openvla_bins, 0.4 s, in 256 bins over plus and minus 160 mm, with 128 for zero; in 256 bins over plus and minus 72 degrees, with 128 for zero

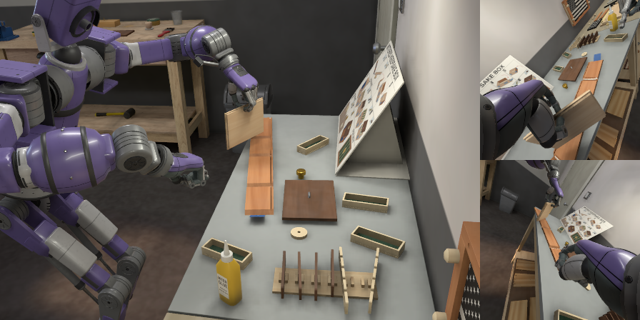R -111 76 1030, 18 80 57, 65 -53 55, 0, tips 32 78 95, 29 110 122, 6 40 64, -10 37 59. L 14 -146 1374, 11 88 46, -71 -26 65, 2, tips 18 -34 107, 19 -56 108, 6 -45 63, -10 -43 56. Base. Camera 1507, -6 -89 -46

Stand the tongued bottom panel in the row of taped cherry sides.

128 128 128 128 128 128 0 128 128 128 128 128 128 128 128 128 128 128 128 128 128 128 128 128 128 1 128 128 128 128 128 128 128 128 128 128 128 128 104 99 128
